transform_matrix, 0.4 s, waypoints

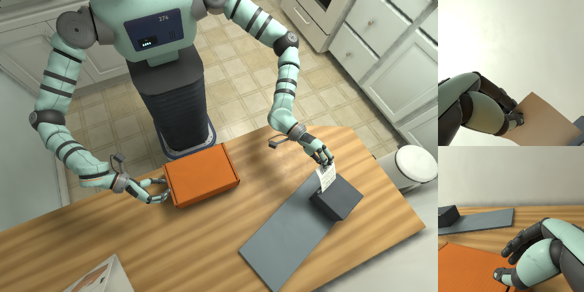R 594 -148 987, -8 83 -56, 100 8 -3, 15, tips 13 25 105, 18 53 105, 3 53 105. L 723 340 1013, 79 29 -55, -51 -19 -84, 0, tips 13 -37 104, 17 -45 105, 4 -46 104. Base. Camera 792 -49 1662, -36 15 -92, 38 93 0
right matrix: -0.016 0.996 -0.085 0.594 0.557 0.079 0.826 -0.148 0.830 -0.034 -0.557 0.987; gripper: 0.015; thumb: 0.013 0.025 0.105; index: 0.018 0.053 0.105; middle: 0.003 0.053 0.105
left matrix: 0.345 -0.512 0.786 0.723 -0.939 -0.188 0.289 0.340 0.000 -0.838 -0.546 1.013; gripper: 0.000; thumb: 0.013 -0.037 0.104; index: 0.017 -0.045 0.105; middle: 0.004 -0.046 0.104
base: 0.000 0.000 0.000

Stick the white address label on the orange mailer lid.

right matrix: -0.016 0.996 -0.085 0.594 0.558 0.079 0.826 -0.149 0.830 -0.034 -0.557 0.986; thumb: 0.012 0.025 0.104; middle: 0.004 0.053 0.105
left matrix: 0.284 -0.523 0.804 0.685 -0.959 -0.148 0.242 0.264 -0.007 -0.839 -0.544 1.037; thumb: 0.014 -0.047 0.100; index: 0.017 -0.036 0.102; middle: 0.004 -0.043 0.103
